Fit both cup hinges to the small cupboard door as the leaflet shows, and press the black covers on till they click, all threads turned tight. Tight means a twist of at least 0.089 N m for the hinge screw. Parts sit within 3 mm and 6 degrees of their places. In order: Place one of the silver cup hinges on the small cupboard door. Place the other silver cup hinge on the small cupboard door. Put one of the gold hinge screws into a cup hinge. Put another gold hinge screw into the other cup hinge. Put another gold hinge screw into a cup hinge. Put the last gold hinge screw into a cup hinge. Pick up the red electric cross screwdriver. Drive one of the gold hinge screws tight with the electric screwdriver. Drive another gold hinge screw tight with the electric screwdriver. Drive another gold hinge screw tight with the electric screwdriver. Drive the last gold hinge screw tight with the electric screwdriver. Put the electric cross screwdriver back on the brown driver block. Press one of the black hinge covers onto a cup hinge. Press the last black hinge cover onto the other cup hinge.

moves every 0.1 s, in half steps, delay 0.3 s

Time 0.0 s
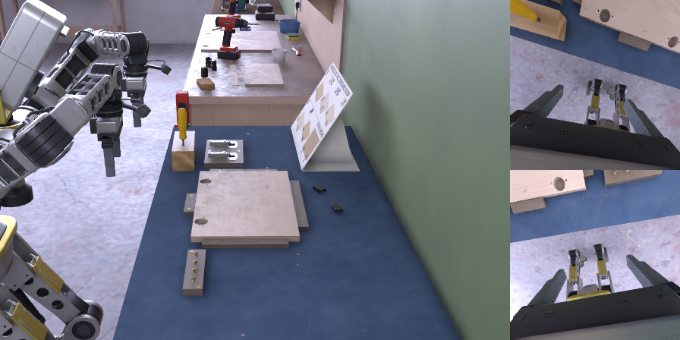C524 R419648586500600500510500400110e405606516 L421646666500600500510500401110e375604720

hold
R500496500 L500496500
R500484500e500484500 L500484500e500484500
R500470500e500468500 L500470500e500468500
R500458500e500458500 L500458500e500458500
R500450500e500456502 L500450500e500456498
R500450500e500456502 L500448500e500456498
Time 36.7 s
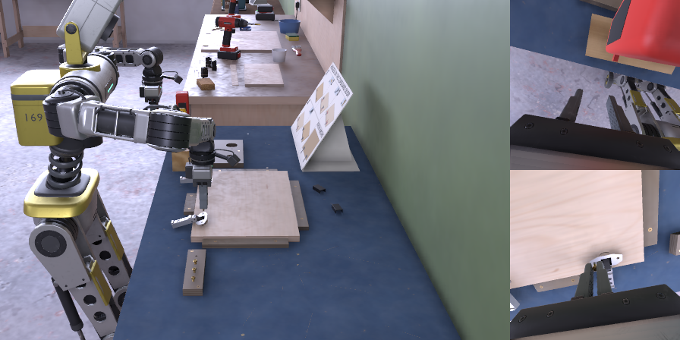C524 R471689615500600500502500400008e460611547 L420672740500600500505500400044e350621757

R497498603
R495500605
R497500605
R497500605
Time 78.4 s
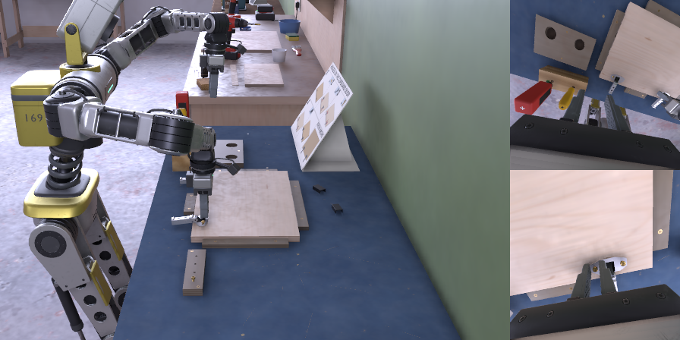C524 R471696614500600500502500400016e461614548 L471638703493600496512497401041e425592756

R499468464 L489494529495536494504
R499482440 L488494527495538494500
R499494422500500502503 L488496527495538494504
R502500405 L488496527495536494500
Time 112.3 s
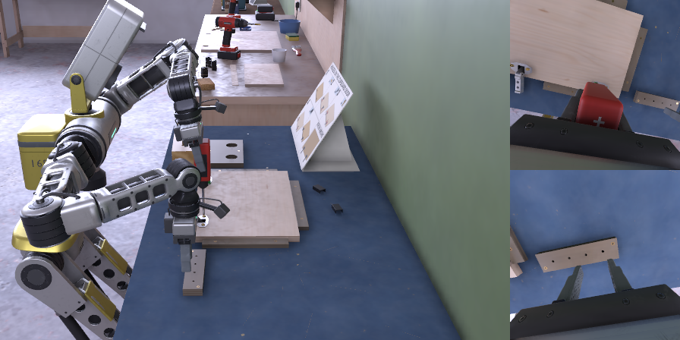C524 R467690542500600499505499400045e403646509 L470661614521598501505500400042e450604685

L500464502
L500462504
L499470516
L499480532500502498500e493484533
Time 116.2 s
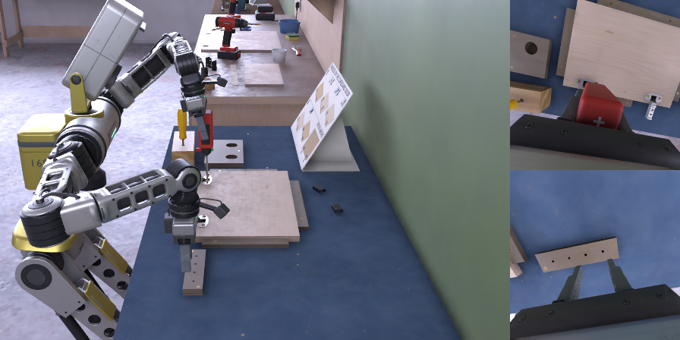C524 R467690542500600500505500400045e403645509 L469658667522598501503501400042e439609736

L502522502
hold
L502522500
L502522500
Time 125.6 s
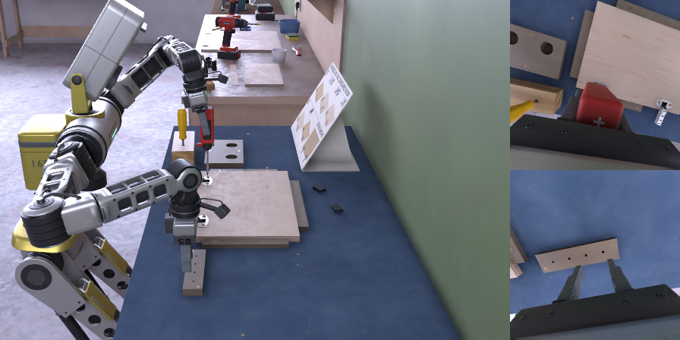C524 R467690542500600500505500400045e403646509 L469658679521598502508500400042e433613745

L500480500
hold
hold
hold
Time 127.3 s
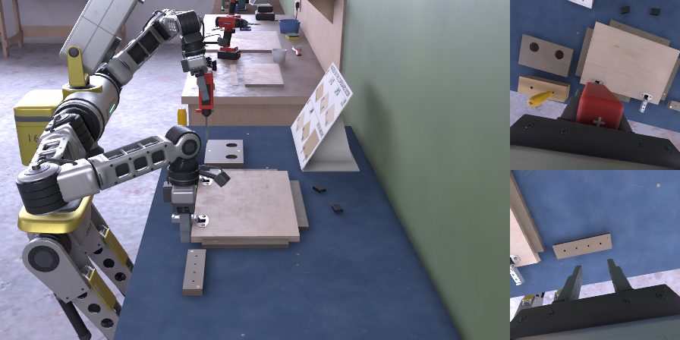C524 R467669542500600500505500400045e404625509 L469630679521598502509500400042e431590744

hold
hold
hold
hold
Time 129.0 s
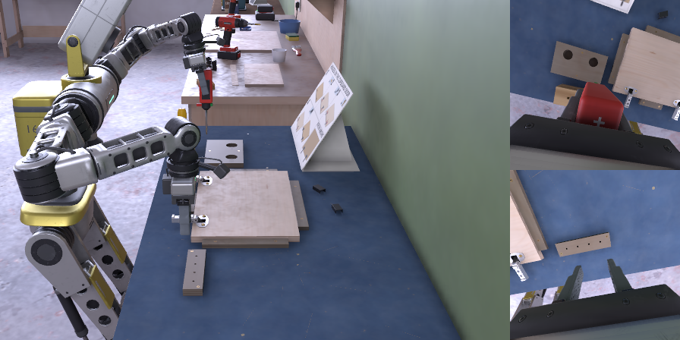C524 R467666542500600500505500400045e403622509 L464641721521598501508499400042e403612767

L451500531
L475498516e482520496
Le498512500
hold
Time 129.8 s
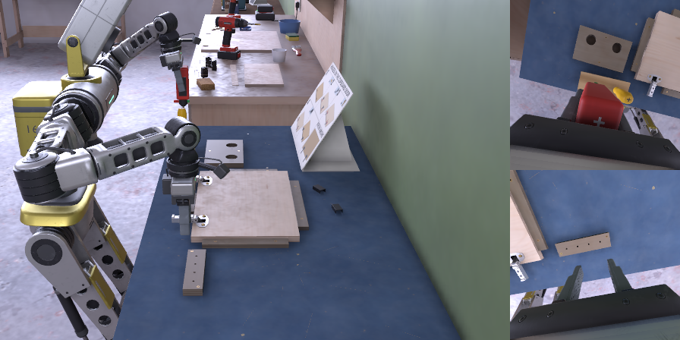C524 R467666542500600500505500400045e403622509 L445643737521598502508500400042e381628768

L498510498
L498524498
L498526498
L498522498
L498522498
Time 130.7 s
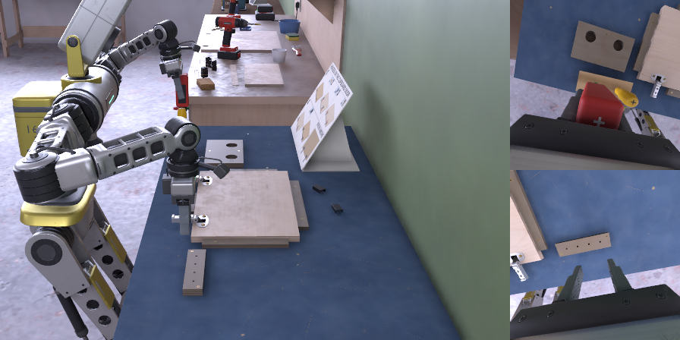C524 R467666542500600500505500400045e403622509 L444650737521598502508500400042e377630767

L498542500e483514493
L498530500e488512495
L498518500e494506497
L500508498
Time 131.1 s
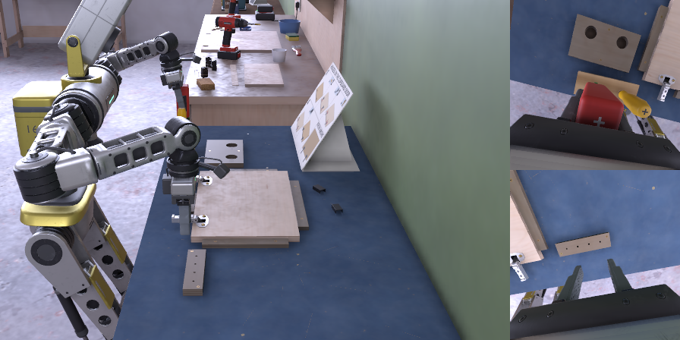C524 R467666542500600499505499400045e403622509 L445660737521598502508500400042e373632766

hold
hold
hold
L500502500500500502530
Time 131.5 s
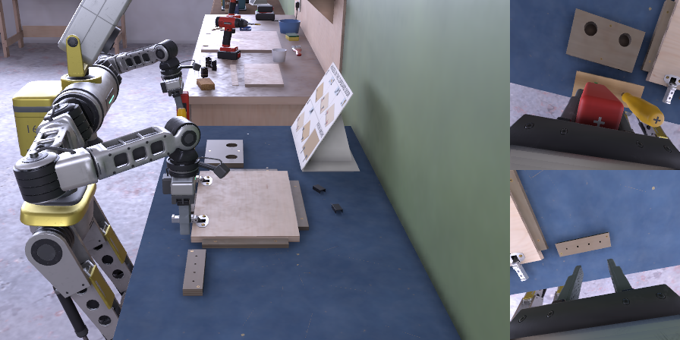C524 R467666542500600500505500400045e403622509 L444665737522598502508500400042e371634765

hold
hold
hold
hold
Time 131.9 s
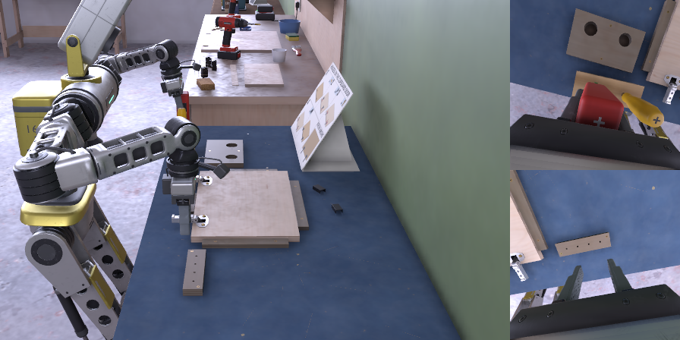C524 R467666542500600500505500400045e403622509 L444665737521598502508500400046e371634766

hold
L500488500
L500470500
L500448500500500498505
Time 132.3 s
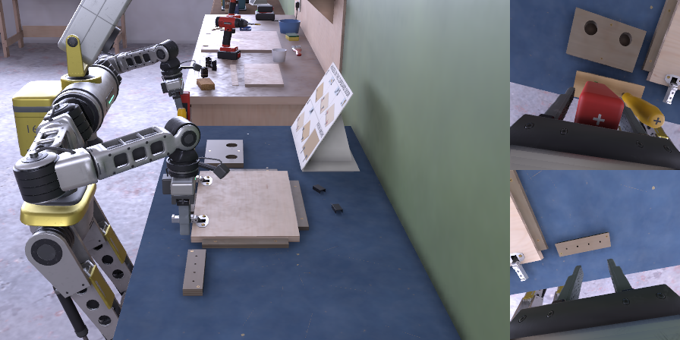C524 R467666542500600500505500400045e403622509 L444665737521598502508500400072e371634766

L500428500
L500416500500502500503
L504412498
L519430488500508500494
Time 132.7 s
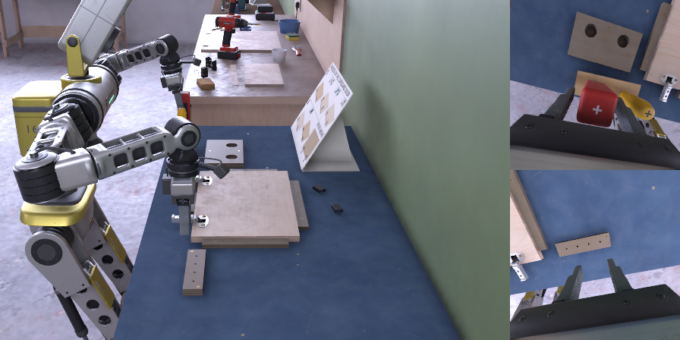C524 R467666542500600500505500400045e403622509 L444658737521598502508500400077e373633766

L544464470498522498500
L561490458498532496494
L566502456500534496500
L566504456499534494494
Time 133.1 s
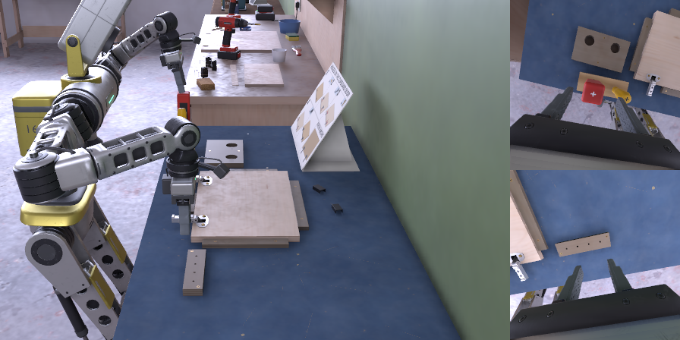C524 R467666542500600500505499400045e403622509 L446641736522598501505500400074e383625768

L566504454497534494500
L564504456497534494494e549468492
L564504456499534494500e549466490
L559502459499530494497e547470488
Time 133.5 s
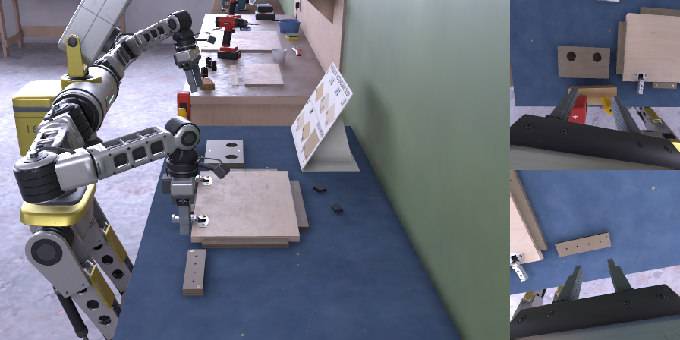C524 R467666542500600499505499400045e403622509 L460640726524597495480499402062e394617768

L547502466497524494500
L530502479498516496500
L513500491500508498500
hold
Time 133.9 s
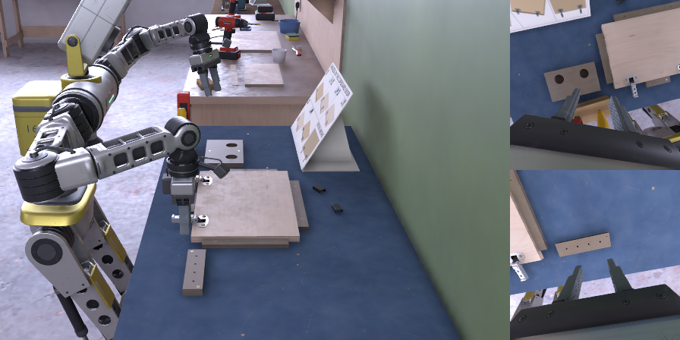C524 R467666542500600499505499400045e403621509 L473641717525596488457500410053e406610766

hold
hold
B500500496
B501500486
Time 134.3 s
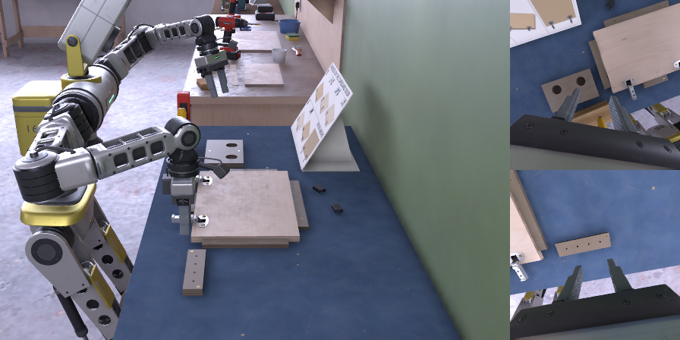C524 R467666542500600500505500400045e403621509 L477641714525596485450500414053e409609765

L500500500 B503500471
R500500498 L502500498 B504500456
B505500444
R498500498500502500500 B506500436
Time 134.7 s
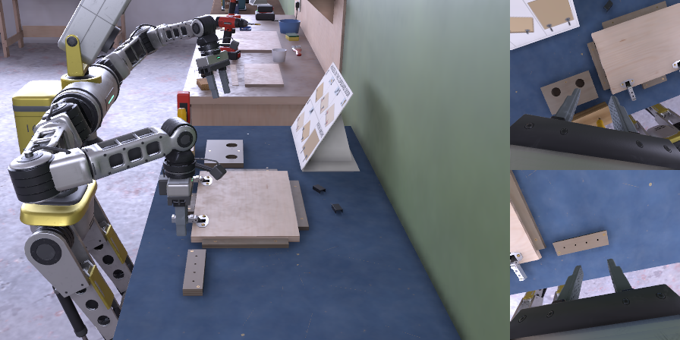C524 R464666540500600499502499400045e401621509 L480641711525596484447500415053e411609764

B506499431
L502500500 B506499429
L500500498 B506500432
B506500438
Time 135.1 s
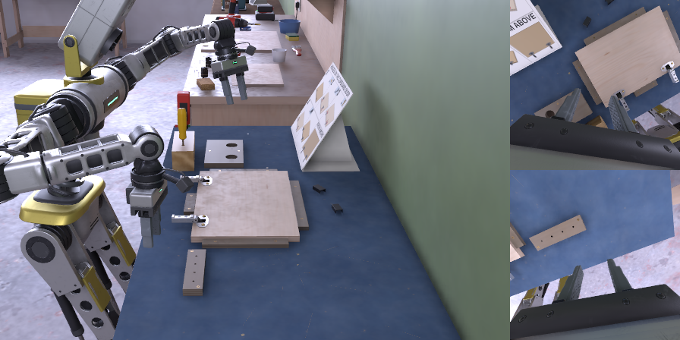C524 R448666526500600499484499401045e382622507 L493641692522596480433500425053e433609758

B505500447
B504500458
R500500500 L500500502 B502500473
R502500502 B501500488
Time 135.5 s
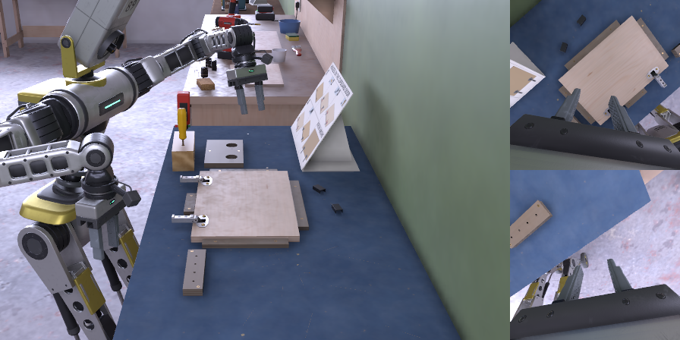C524 R427666515500600499464500407045e358622509 L504641668518596477420500440053e459609744

R504500502 L500500504
hold
R500500500
hold
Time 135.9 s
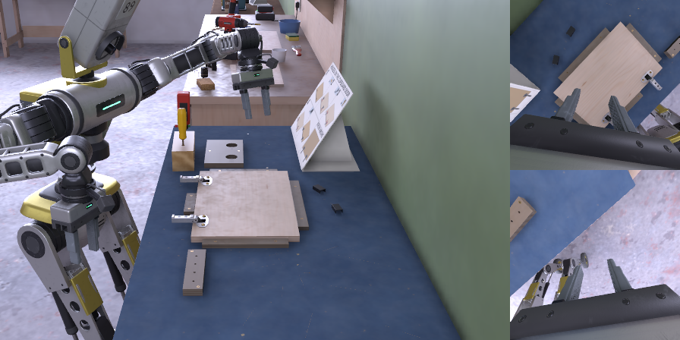C524 R419666512500600500458500409045e348622512 L507641660516596475416500446053e470609736

hold
hold
L515514493500504498500
L533530485498508498500
L554548475498510496500
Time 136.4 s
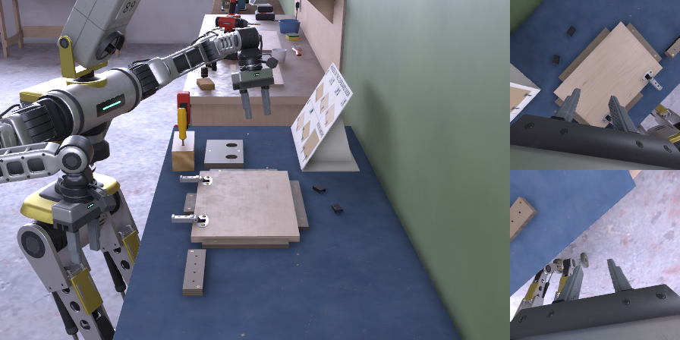C524 R420666512500600499458499409045e348621511 L507641660516596475416500446053e469609737

L569560468495514494500
L575568463495516492500
L577570463495516492500
L577570463495516492500e536512457
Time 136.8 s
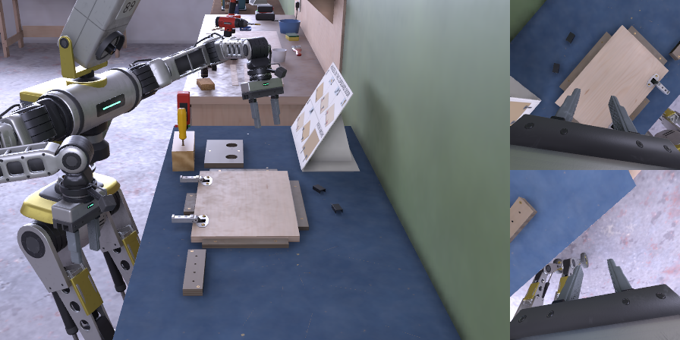C524 R419666512500600499458499409045e348621511 L516648656516595473413501451053e472610734

L577568463495516492500e536512453
L577568463495516492500e537518446
L577568463495518492500e537528442
L577570463493518493500e537536437
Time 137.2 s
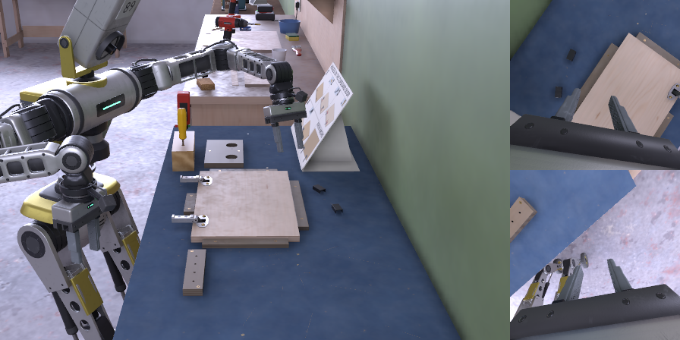C524 R419666512500600499458499409045e348621511 L532664648517593468408504462053e480612726

L577568461493516493500e534540429
L579566461495514492500e531540417
L579558463497512494500
L567540468498508496500
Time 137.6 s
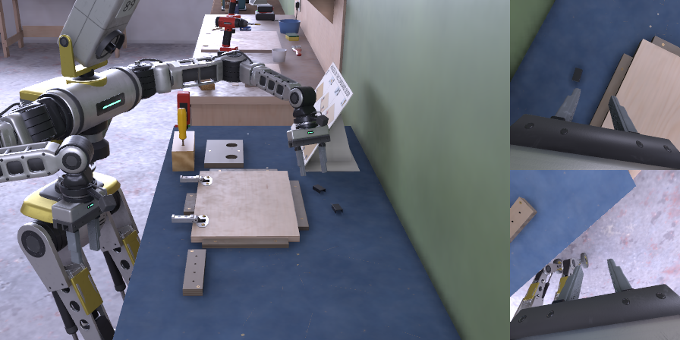C524 R419666512500600499458499409045e348621512 L549679640516591462404507474053e488618713

L548524476
L525508488
L510502495
hold
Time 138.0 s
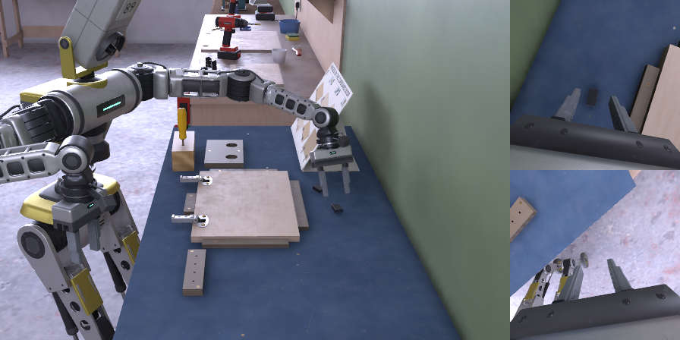C524 R420666512500600499458499409045e348622511 L564690633516590459402509482053e494627694

hold
hold
hold
L500498500
hold
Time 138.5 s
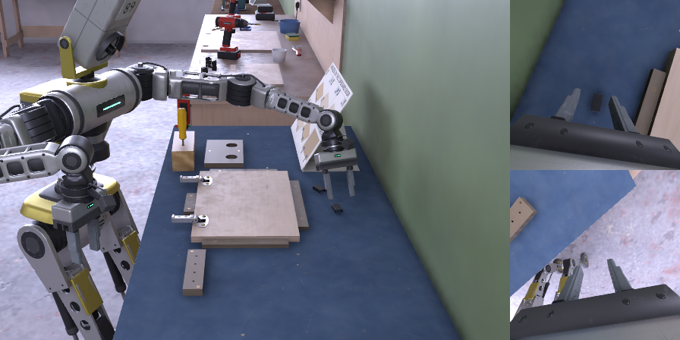C524 R419666512500600499458499409045e348622511 L566690632516590459402509482053e494629688

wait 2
L493514507500498500483
L487528513500498500479
L489534513
L495532507
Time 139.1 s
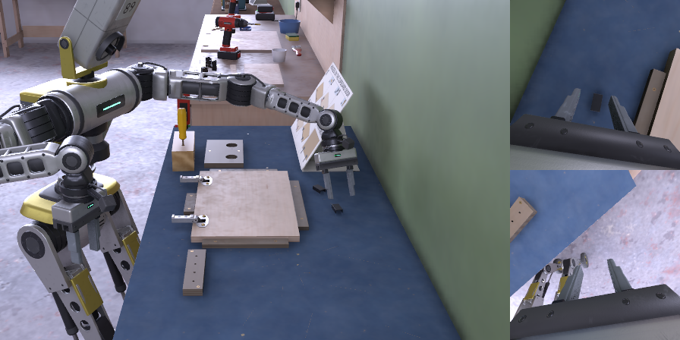C524 R419666512500600499458499409045e348622511 L566690632517590459402510481053e494629688

L498530500
L500526500
L500516498
hold
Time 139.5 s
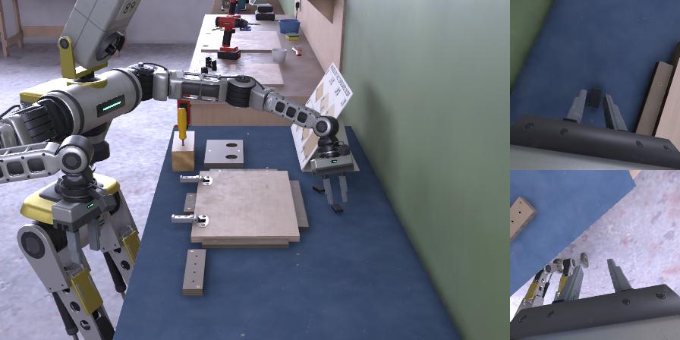C524 R419666512500600499458499409045e348622511 L564697634517590459402510481032e494632691

L500500500
L500500500500498500469
hold
hold
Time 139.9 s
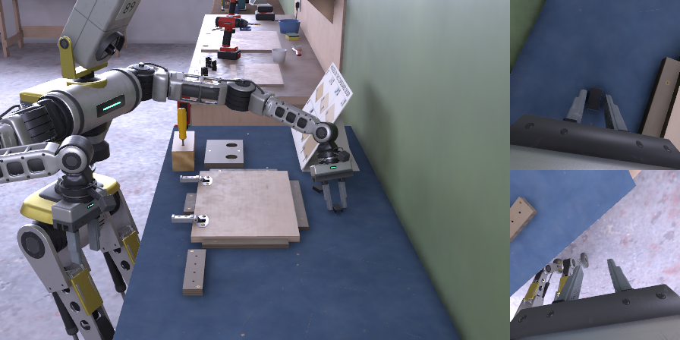C524 R419666512500600499458499409045e348622511 L564700634517590459402510481032e493634690

hold
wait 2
L500480500
L498458500
L490446497500496498500e500462528
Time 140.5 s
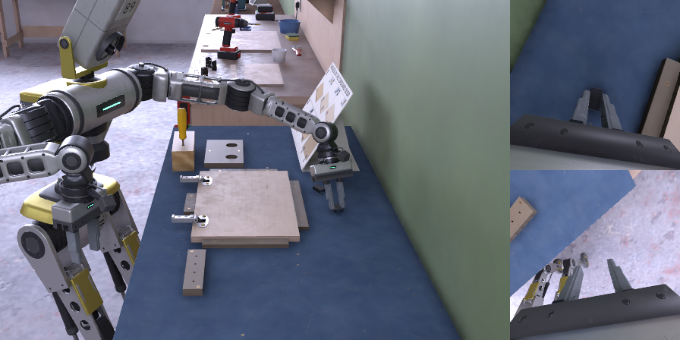C524 R419666512500600499458499409045e348622511 L564700634517590459403509480020e493634691

L476448496500490500500e496454541
L453464492500482500500
L431482488500474500500
L412494486498468502500
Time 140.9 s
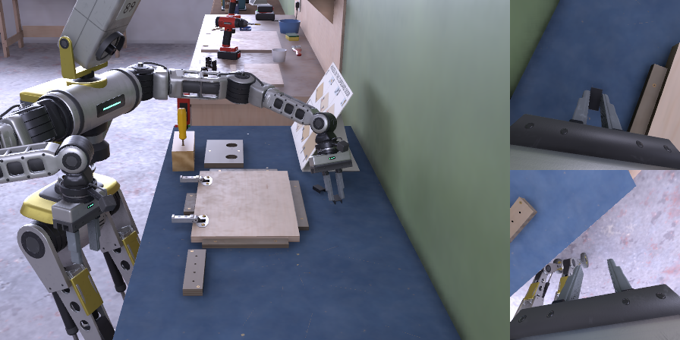C524 R420666512500600499458499409045e348622511 L563691634519590460403510477020e493629694

L404498482498464502500
L400500483498462502500
L400500483500460502500
L400500483500460502500
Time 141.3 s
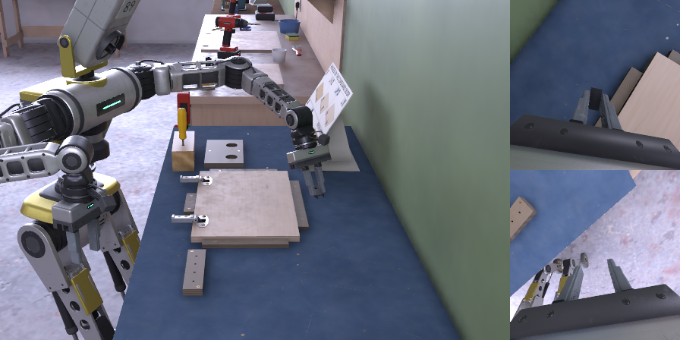C524 R419666512500600500458499409045e348621511 L547688631527589464410510458020e491620706

L400498483498462502500e503488488
L400498483498462502500e506488479
L400500483500460502500
L402500485500460502500
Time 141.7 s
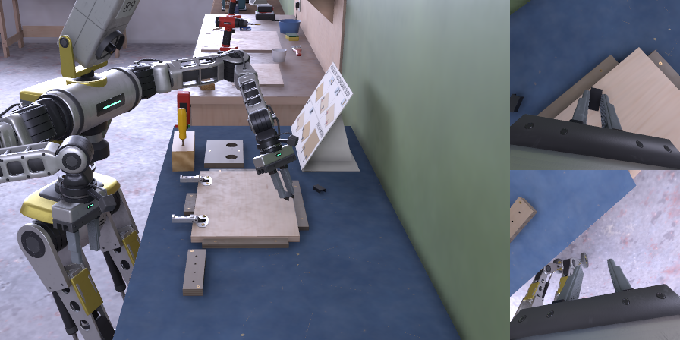C524 R419666512500600499458499409045e348621511 L522687627536589474428509431020e489615709

L402498485498460502500
L400500485498460500500
L398500485500462500500e514502410
L400500485500462502500
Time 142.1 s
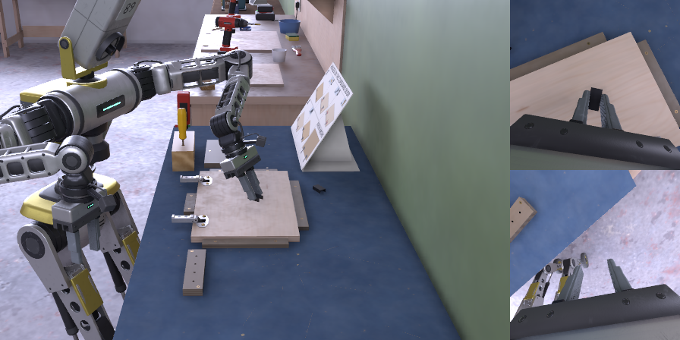C524 R420666512500600499458499409045e348622511 L501687624542590485451508413020e492615699

L400500485498460502500
L398500485498460502500
L402498485500464500500
L419500487500470500500e482518409
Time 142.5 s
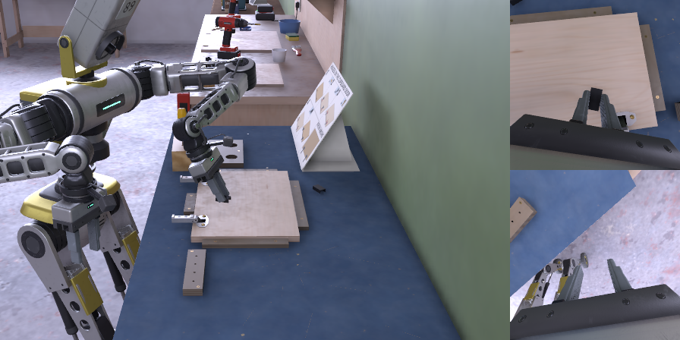C524 R419666512500600499458499409045e348621511 L479687621544590497478507403020e494618679

L441500491500476502500e482500433
L470500497e487492463
L490500499500496500500
hold
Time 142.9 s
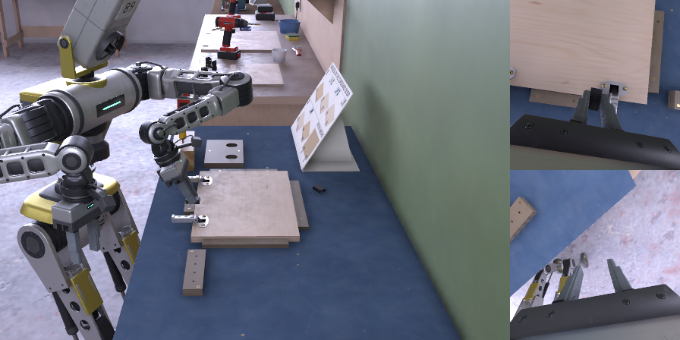C524 R419666512500600499458499409045e348622511 L462687618544590506498507400020e492621663

hold
hold
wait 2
L496504480
L493508463
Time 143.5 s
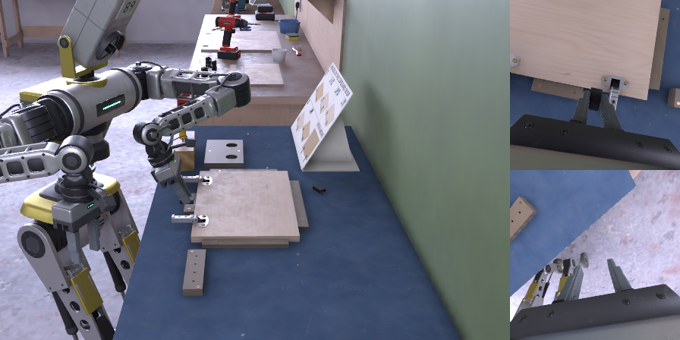C524 R419666512500600499458499409045e348621511 L460687618543590508502507400020e490620658

L492512455
L492512459
L496516472498500500500
L497518486
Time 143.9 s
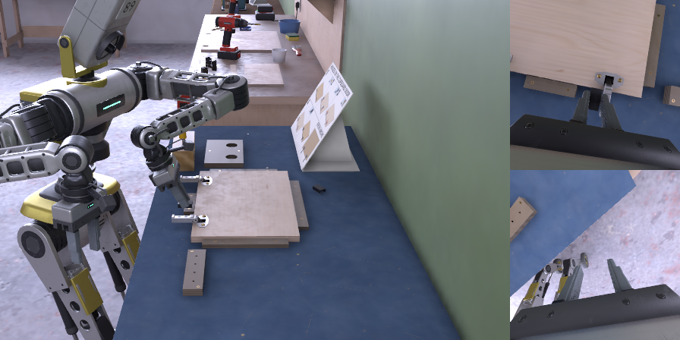C524 R419666512500600499458499409045e348621511 L459688613543590508502508400020e489621654

L500520496
L500520500
L500518500
L500516500
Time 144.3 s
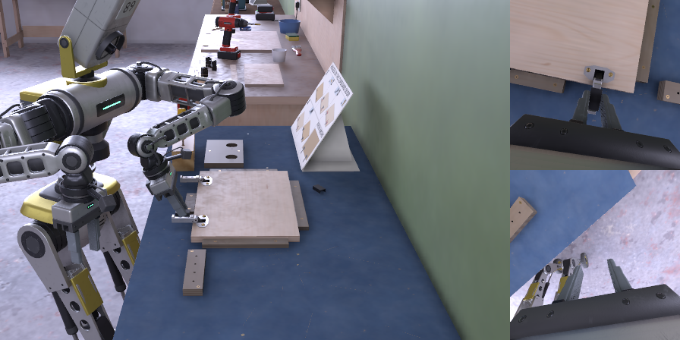C524 R419666512500600499458499409045e348621511 L458692607543590507502507400020e487625649

L500516500
L500518500
L502514500
L502508500
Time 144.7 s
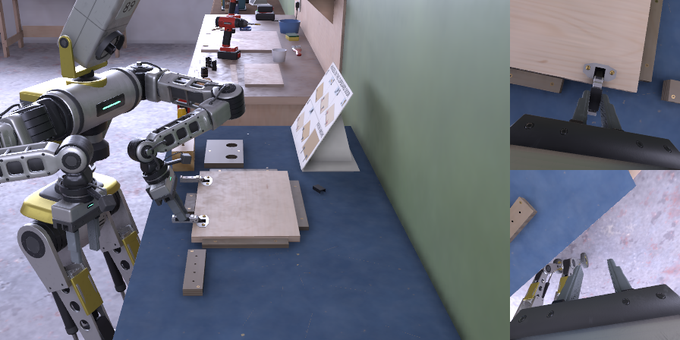C524 R419666512500600499458499409045e348621511 L458694607544589507502507400020e486626649

L502502500
L502496500
L502494500
hold
hold
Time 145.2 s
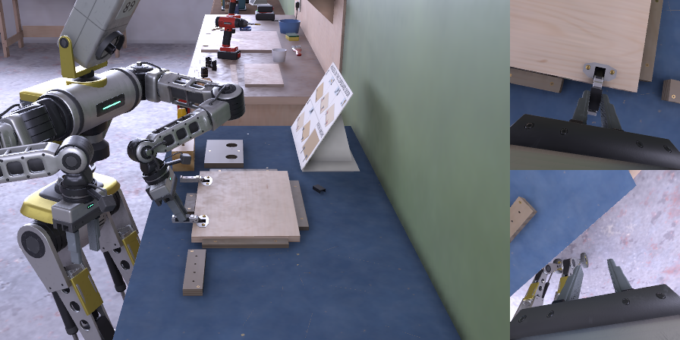C524 R419666512500600499458499409045e348621511 L458694607543590507502507400020e487626649

L502498500502500500516
L502500500
hold
L500498500
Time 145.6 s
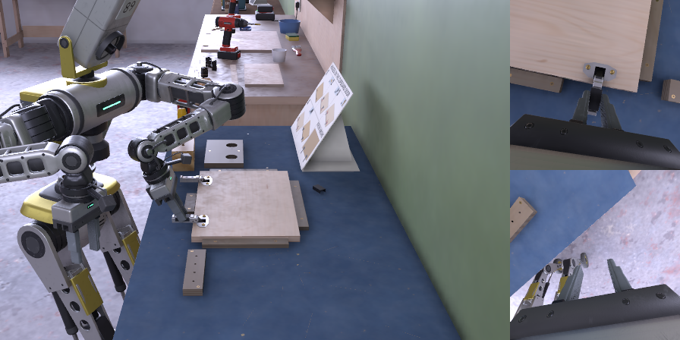C524 R419666512500600499458499409045e348621511 L458694607543590507502507400028e487626649

L500480500
L502462502
Re502500500 L515456511500504502500e512466525
L534462521502510504503
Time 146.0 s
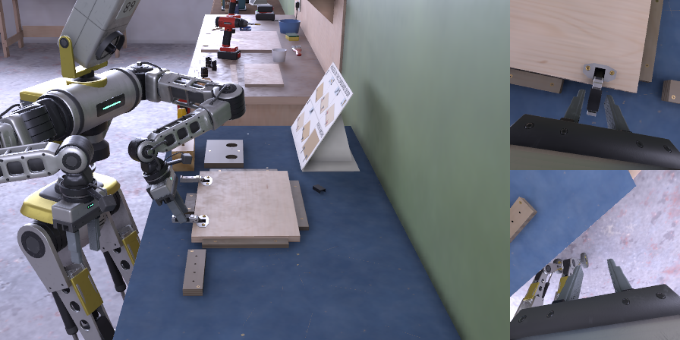C524 R420666512500600499458499409045e348621511 L458694607543590508502507400036e487626649

L555480533503518508500
L572496544505524512500
L583504553505526512500
L589504554505528512503
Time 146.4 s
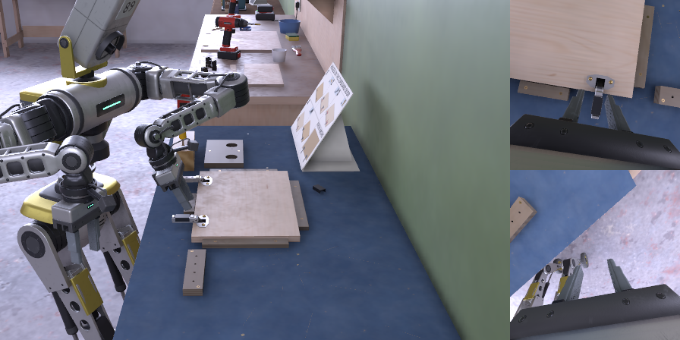C524 R419666512500600500458499409045e348621511 L463685610542591506497508400039e489620655

L591504556505530514500e501488624
L592504558505530514500e490486617
L590506558505530514500
L589504556505532512503
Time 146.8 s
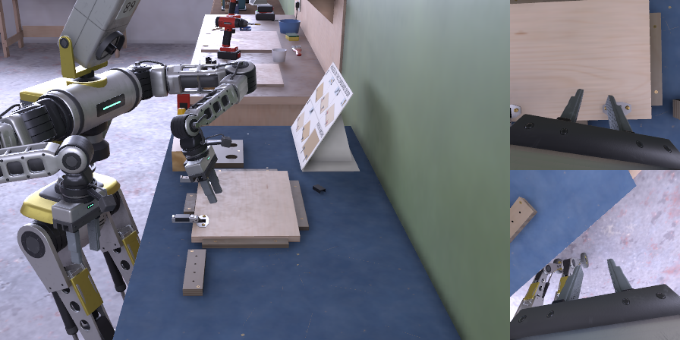C524 R419666512500600500458500409045e348621512 L481686622534594501476510403042e494618680

L591504556505532512500
L592504558505530514500
L590506558505530514500
L589506556505532512504e488502527
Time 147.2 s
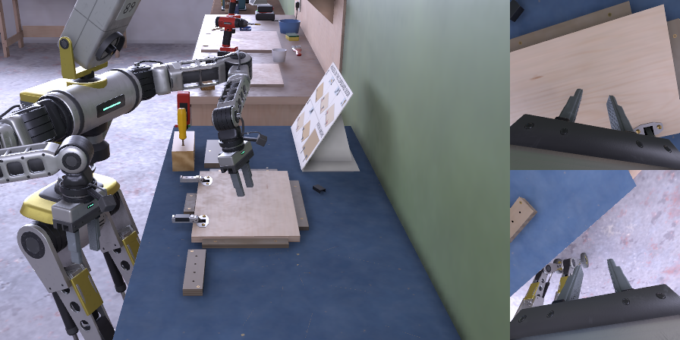C524 R419666512500600500458500409045e348622511 L501687634524597498454510412045e491616704

L591504556505532512500e493500515
L592502558505530512500e502504498
L590504558505530514500e505508490
L590504558505530512503e512512477
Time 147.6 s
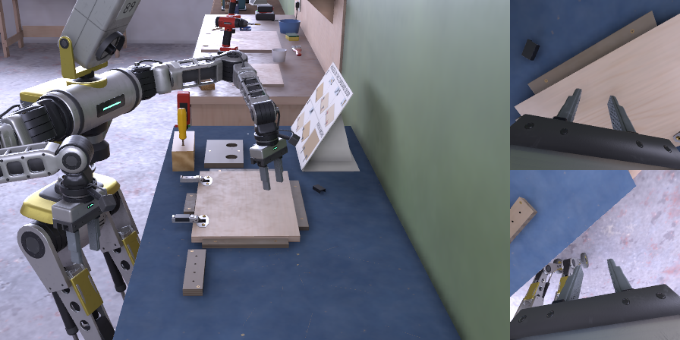C524 R420666512500600499458499409045e348622511 L521688647514599497434507425049e488618714

L590506558505528510500e515510465
L587510554505524510500
L570514544503516506500
L549516530
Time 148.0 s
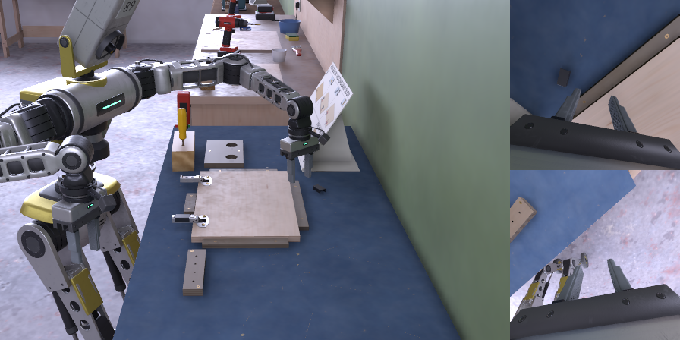C524 R419666512500600499458499409045e348621512 L541688660503600498419502441052e489619712

L526510516
hold
L502500500502500498500
hold
